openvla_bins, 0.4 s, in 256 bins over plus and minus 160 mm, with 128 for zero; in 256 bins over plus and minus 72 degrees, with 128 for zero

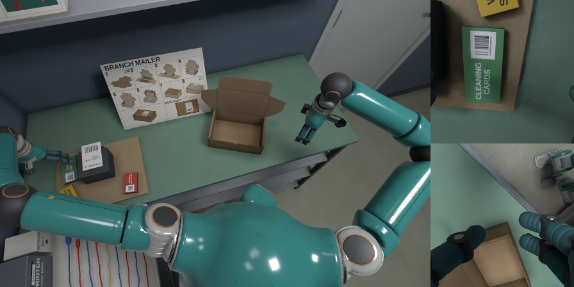R 306 -36 804, -1 46 89, -44 79 -42, 31, tips 0 -24 145, 12 23 147, -12 24 147. L -638 88 901, -2 45 89, -94 31 -17, 126, tips 0 73 145, 12 -71 147, -12 -71 147. Base. Camera 959, 1 -46 -89

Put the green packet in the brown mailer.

128 128 128 128 128 128 62 128 128 128 128 128 128 128 128 128 125 132 152 127 128 130 254 128 128 128 128 128 128 128 128 128 128 128 128
